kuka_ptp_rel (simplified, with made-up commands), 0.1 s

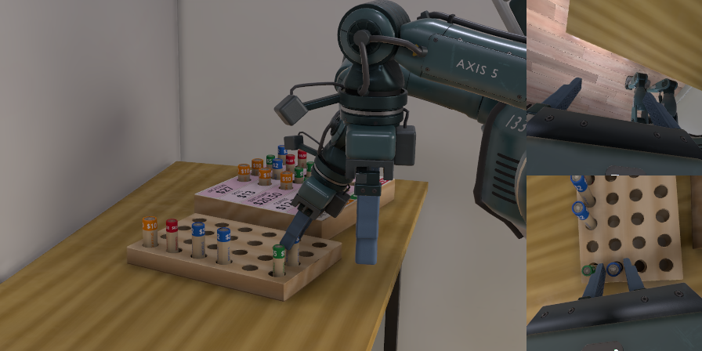R joints 104 19 -103 113 72 -87 -69, 449 -41 78, 47 -12 -88, -25 -97 0, 33. L joints 10 117 11 104 122 -102 18, 328 432 264, 0 0 -100, 0 -100 0, 110. Torso joints 260. Base. Camera 328 1312 583, 12 -95 -28, -99 -13 0

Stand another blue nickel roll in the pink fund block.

R: PTP_REL {A1 -0.07, A2 0.01, A3 -0.07, A4 0.02, A5 -0.09, A6 0.05, A7 0.04}
L: PTP_REL {A1 -0.07, A2 0.04, A3 0.04, A4 -0.03, A5 0.03, A6 0.02, A7 -0.01}
